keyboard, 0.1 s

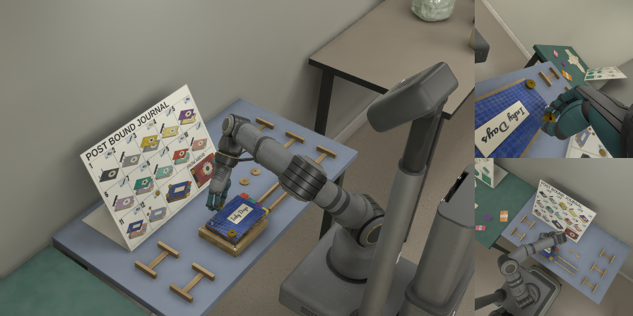R -7 1177 1200, 1 100 1, -50 1 -87, 15, tips 13 24 104, 18 52 105, 3 53 105. Base. Camera 1264, 2 64 76, 100 -4 0

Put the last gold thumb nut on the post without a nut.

> a3 f4 s7 q1 x15
